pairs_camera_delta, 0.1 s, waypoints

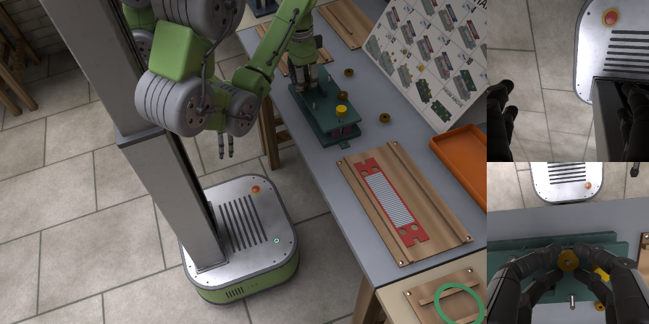R 163 -218 1041, 15 61 78, -23 -75 62, 13, tips 18 -15 147, 18 14 147, -18 15 147, -18 -14 146. L -86 -85 1454, -12 57 81, 30 80 -52, 126, tips 18 74 147, 18 -74 147, -18 -74 147, -18 74 147. Base. Camera 1601, -15 -60 -78

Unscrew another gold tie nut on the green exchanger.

R: position x=+0 y=+1 z=+2 rotation rx=+8.7 ry=+33.6 rz=+43.1 grip=-1 thumb thumb_x=+0 thumb_y=+2 thumb_z=+0 index index_x=+0 index_y=-1 index_z=+0 middle middle_x=+0 middle_y=-2 middle_z=+0 ring ring_x=+0 ring_y=+1 ring_z=+0 | L: position x=+0 y=+0 z=+0 | base forward=+1 left=+0 turn_left=+0.0
